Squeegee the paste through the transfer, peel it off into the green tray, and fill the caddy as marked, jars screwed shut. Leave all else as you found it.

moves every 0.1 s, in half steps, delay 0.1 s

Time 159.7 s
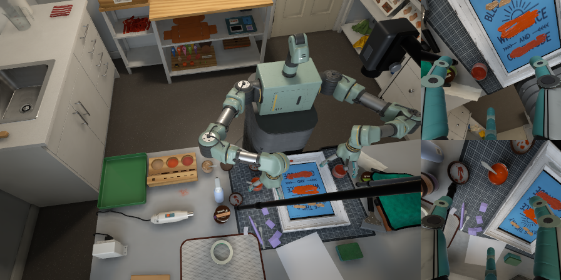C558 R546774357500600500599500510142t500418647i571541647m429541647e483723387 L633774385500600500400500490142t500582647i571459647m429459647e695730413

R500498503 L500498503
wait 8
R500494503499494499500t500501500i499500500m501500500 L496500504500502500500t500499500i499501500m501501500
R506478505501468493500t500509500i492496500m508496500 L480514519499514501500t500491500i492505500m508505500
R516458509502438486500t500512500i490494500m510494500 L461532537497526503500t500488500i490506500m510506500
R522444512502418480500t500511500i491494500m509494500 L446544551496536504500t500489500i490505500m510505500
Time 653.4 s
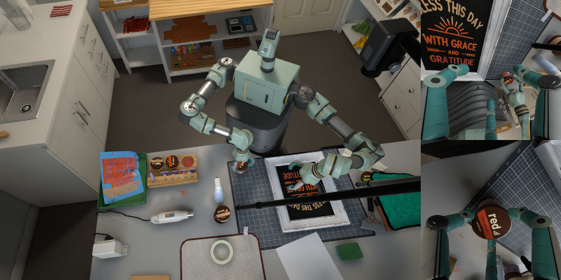C558 R520806403500600498535499406063t500462645i535521646m466522645e458727432 L577765362468593519438495422089t500552647i546474647m455474647e651743381

R497516503
R497518503
R497518503t500531488i460477479m539476480
hold
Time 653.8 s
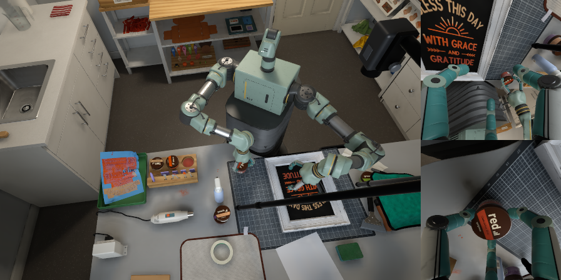C558 R520806403499600499535500406063t500462645i535520645m466522645e459727432 L577765362468593519438495422089t500552647i546474647m455474647e651743381

hold
R497510506491500498500
R499504507486500495500
R497502506492498488500
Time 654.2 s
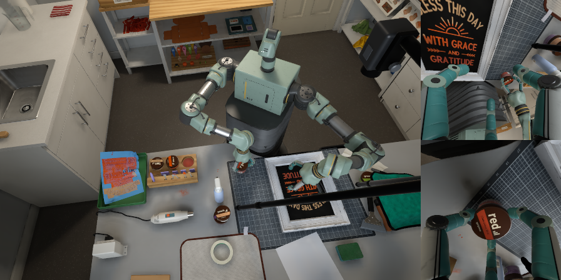C558 R520806403499600497534497406063t500462645i535520646m466521645e459727432 L577766362468593519438495422089t500552647i546474647m455474647e650743381

R496502502506498481500
R496504499519500488500
R500506497524500500500
R504506498518500516500
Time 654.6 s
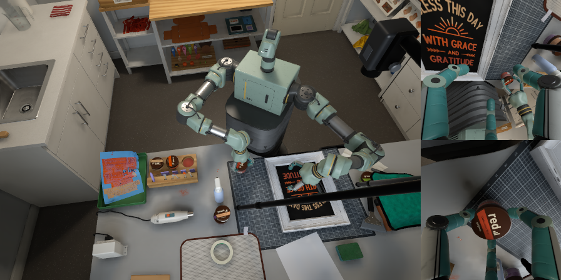C558 R520806403506600501535499406063t500462645i535520646m466522645e455729434 L577765362468593519438495422089t500552647i546474647m455474647e650743381

R506506503505498524500
R505506507491498522500
R502506510481498512500
R498504511477500495500
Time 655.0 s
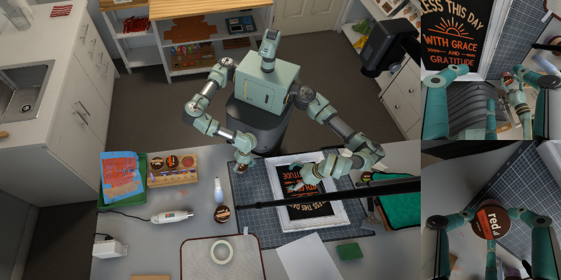C558 R520806403493600502535505406063t500462645i535520646m466521645e463725430 L577766362468593519438495422089t500552647i546474647m455474647e651743381

R495502509481500483500
R493502505495500476500e446542527
R494504500507500477500e460542520
R497508500512500492500
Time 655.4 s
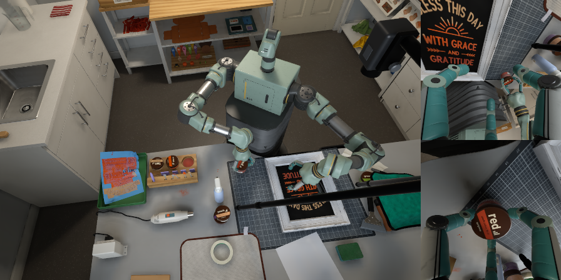C558 R520806404502600495535494406063t500462645i535520646m466522645e457726433 L577765362468593519438495422089t500552647i546474647m455474647e650743381

R500508500509500508500
R503512503505500513500
R502514504
R499516504
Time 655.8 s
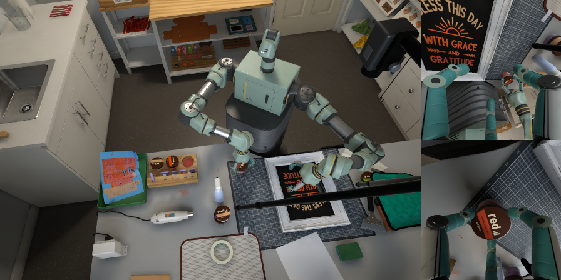C558 R520806403500600500535500406063t500462645i535520646m466521645e459727432 L577766362468593519438495422089t500552647i546474647m455474647e651743381

R497518503
hold
R499518504
hold
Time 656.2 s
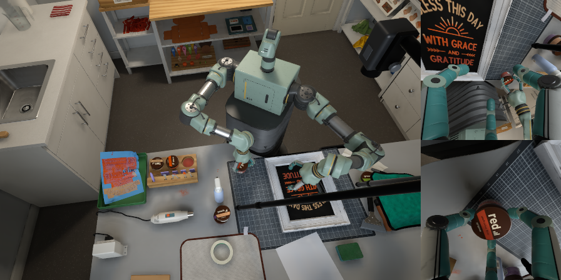C558 R520806403499600500535500406063t500462645i535520646m466521645e459727431 L577765362468593519438495422089t500552647i546474647m455474647e650743381

hold
R499502504
R499484501
R497468500
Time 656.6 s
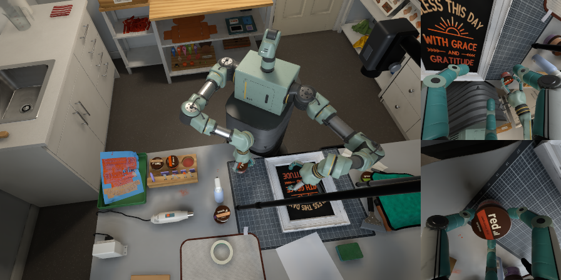C558 R520806403499600500535500406063t500462645i535520646m466522645e460727431 L577766362468593519438495422089t500552647i546474647m455474647e650743381

R494452495
R485446489
R481448483
R484462485
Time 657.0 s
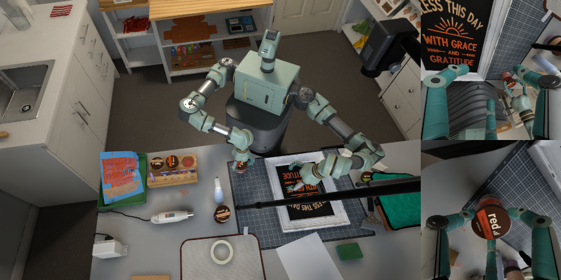C558 R519799401500600500534500406063t500462645i535520646m466522645e459722433 L577765362468593519438495422089t500552647i546474647m455474647e651743381

R490480491
hold
hold
hold
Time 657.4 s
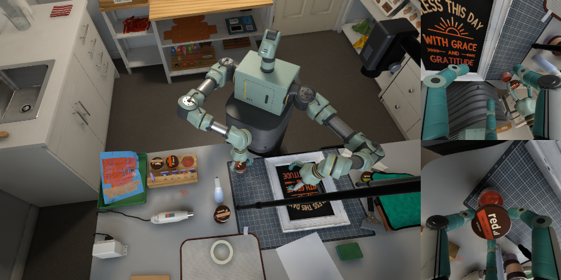C558 R517795399500600500535500406063t500462645i535520646m466521645e458719434 L577766362468593519438495422089t500552647i546474647m455474647e651743381

hold
R500496503
hold
hold
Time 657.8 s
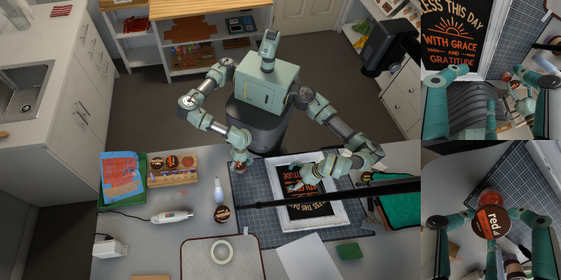C558 R517795399500600500534500406063t500462645i535520646m466521645e458719434 L577766362468593519438495422089t500552647i546474647m455474647e651743381

R502512515486500498500
R506526529473500497500
R506538541463500496500
R509536538464500495500
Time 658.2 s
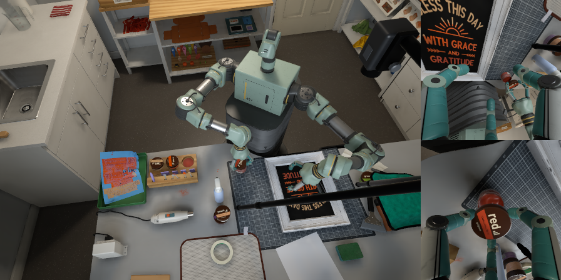C558 R517798402501600490535491407063t500462645i535520646m466521645e456720435 L577766362468593519438495422089t500552647i546474647m455474647e651743381

R507532525474500496500
R506526511
R504516496
R502508489
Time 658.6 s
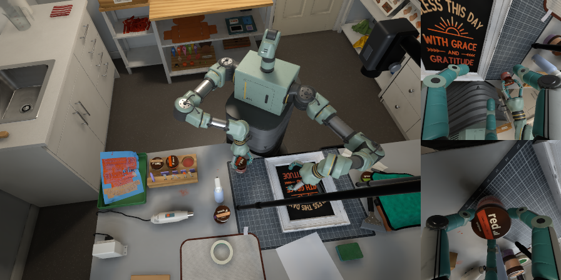C558 R519804405503597476534477409063t500462645i535520646m466521645e452725436 L577766362468593519438495422089t500552647i546474647m455474647e651743381

R501502487510500501500
R501500490519500503500
R501502493524500503500
R501504496523498502500
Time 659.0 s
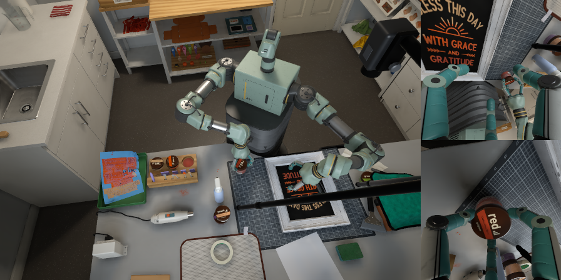C558 R519805403502599483534484408063t500462645i535520646m466521645e454726435 L577766362468593519438495422089t500552647i546474647m455474647e651743381

R497504497522498493500
R496504499522498488500
R497504497524500492500
R500500497524500503500
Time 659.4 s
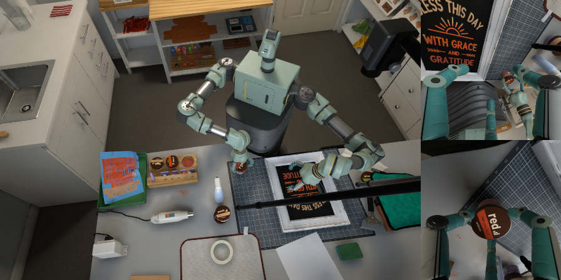C558 R519806402506600498535496406063t500462645i535520646m466521645e455727434 L577766362468593519438495422089t500552647i546474647m455474647e651743381

R504502498516500518500
R506504503507500525500
R505506507490500523500
R502506510479500514500
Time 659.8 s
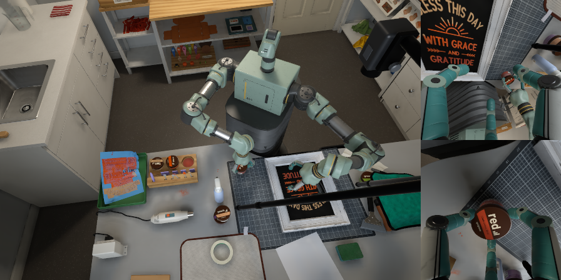C558 R520805401497600505535506406063t500462645i535520645m466521645e462725431 L577766362468593519438495422089t500552647i546474647m455474647e651743381

R495506512477500498500
R492506509484500485500
R493508505498500487500
R497508500513500495500
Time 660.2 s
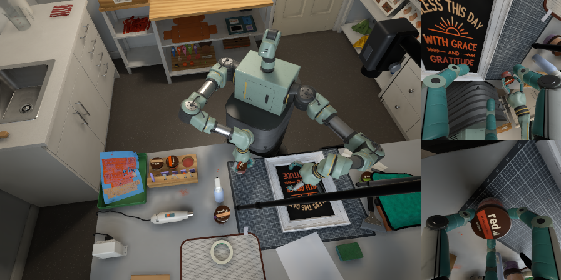C558 R519806402499600494535494406063t500462645i534521645m465521646e459724432 L577766362468593519438495422089t500552647i546474647m455474647e650743381

R501510499i461475480m540476478
R500512500509500502500
R499514504
R499518504e504518496
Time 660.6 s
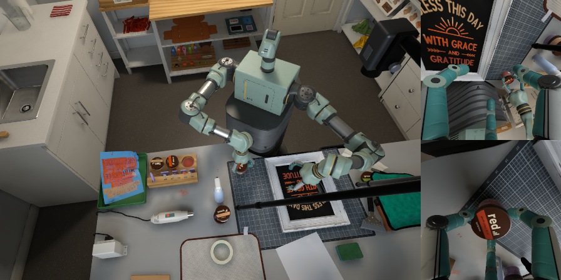C558 R519806402501600500535500406063t500461645i535520645m466521645e459725432 L577766362468593519438495422089t500552647i546474647m455474647e651743381

R499518504e504520496
Ri461477480m539476479
hold
hold
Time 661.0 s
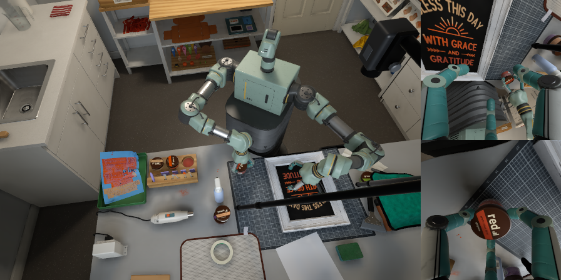C558 R519806402501600500535499406063t500461645i534520644m465520645e459726432 L577766362468593519438495422089t500552647i546474647m455474647e650743381

hold
R499508507492500503500
R499500507484500499500
R497500506493500493500
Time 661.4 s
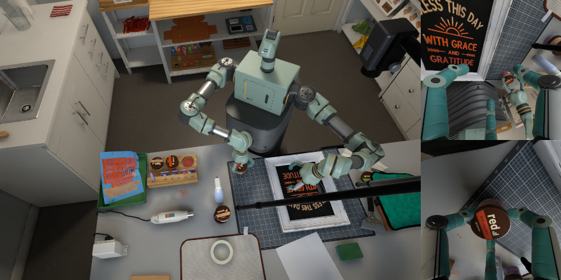C558 R519806402502600497535497406063t500461645i534520644m465520645e458726432 L577766362468593519438495422089t500552647i546474647m455474647e650743381

R494500500506500487500
R497502497520500493500
R500500497523500505500
R506500500518500519500
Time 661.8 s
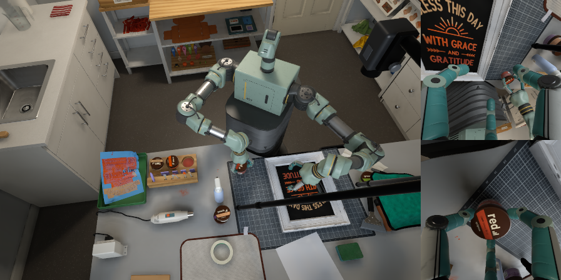C558 R519806402507600501535499406063t500461645i534520645m465520645e455728434 L577766362468593519438495422089t500552647i546474647m455474647e650743381

R506502503507500525500
R505504507491500524500
R502506510479498514500
R498506511477498498500
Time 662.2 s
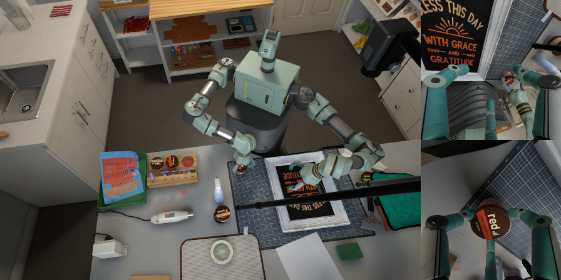C558 R520806401494600503534505406063t500461645i534520645m465520645e463724430 L577766362468593519438495422089t500552647i546474647m455474647e651743381

R493504510481500485500
R490504505496500478500
R492504500508500480500
R499504499511500494500
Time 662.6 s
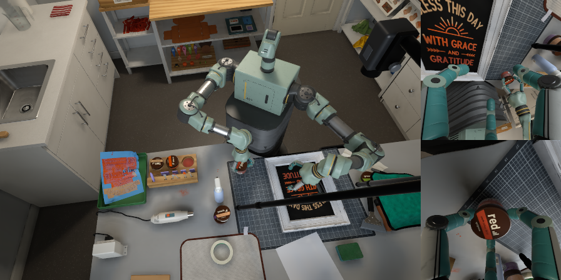C558 R519806402503600495535494406063t500461645i534520645m465520645e457725433 L577766362468593519438495422089t500552647i546474647m455474647e650743381

R503504500509500511500
R504506501
R503510503
R500514503
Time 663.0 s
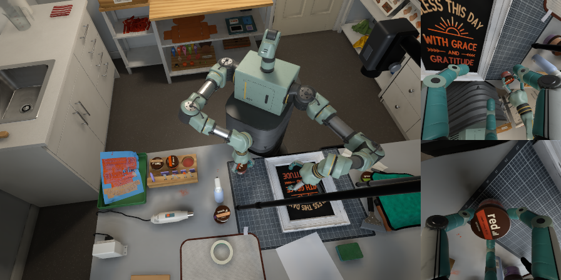C558 R519806402501600500535499406063t500461645i534520645m465520645e459725432 L577765362468593519438495422089t500552647i546474647m455474647e651743381

R499516504501500501500
R499516504
hold
hold
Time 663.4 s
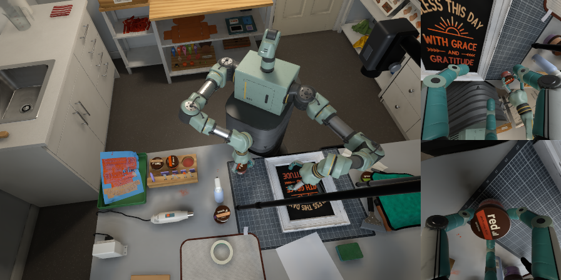C558 R519806402501600499535499406063t500461645i534520645m465520645e459725432 L577765362468593519438495422089t500552647i546474647m455474647e650743381

R499516504
hold
hold
R499510504
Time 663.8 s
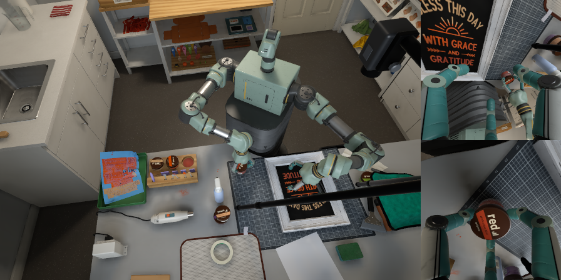C558 R519806402501600499535499406063t500461645i534520644m465520645e459725432 L577766362468593519438495422089t500552647i546474647m455474647e650743381

R500502503
R500500503503494503500
R501500501501484501500
R500502503500494503500
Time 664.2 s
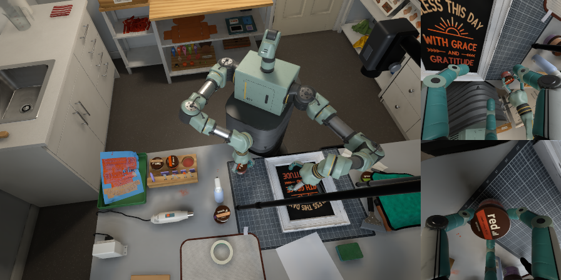C558 R519806401500600500537500407063t500461645i534520645m465520645e459725432 L577766362468593519438495422089t500552647i546474647m455474647e650743381

R500504503500518503500
R500506503501518501500
R501506501500490500500
R500506503500484500500
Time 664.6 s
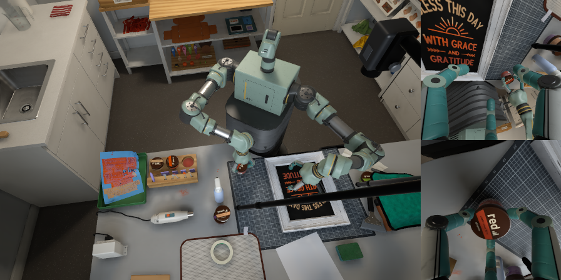C558 R520806401500600500533500405063t500461645i534519645m465520645e460725431 L577765362468593519438495422089t500552647i546474647m455474647e650743381

R499504504500510503500
R499504507500516503500
R497504506500490503500
R494504503499484501500
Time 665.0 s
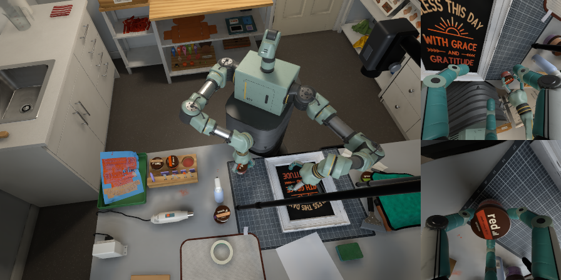C558 R520806402500600500532500405063t500461645i534520645m465520645e460725431 L577766362468593519438495422089t500552647i546474647m455474647e650743381

R496504502501510501500e499514499
R499504501501516501500
R499504501500490503500
R499504501
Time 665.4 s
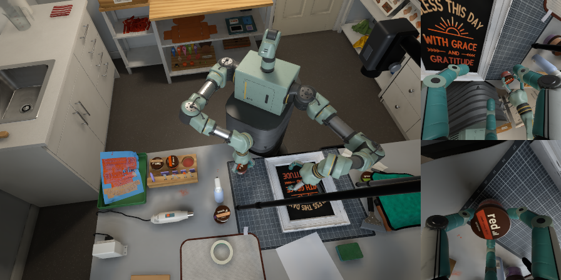C558 R520806401501600500532500405063t500461645i534519645m465520645e459726432 L577766362468593519438495422089t500552647i546474647m455474647e650743381

R499504504500494503500
R497506506501512501500
R497510506
R497514506
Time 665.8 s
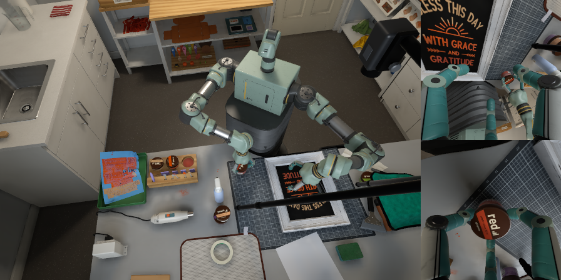C558 R520806401501600500536500407063t500461645i534520645m465520645e460725431 L577766362468593519438495422089t500552647i546474647m455474647e651743381

R499516504
R499518504
hold
hold
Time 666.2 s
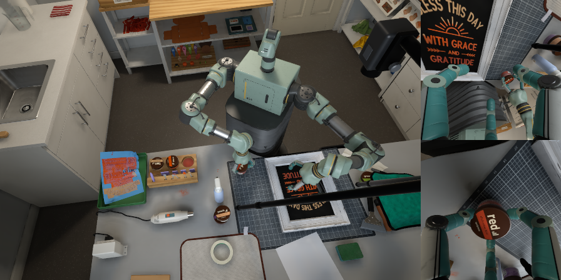C558 R520807401502600500535499406063t500461645i534519644m465520645e459726432 L577765362468593519438495422089t500552647i546474647m455474647e651743381

R496514504
hold
hold
hold
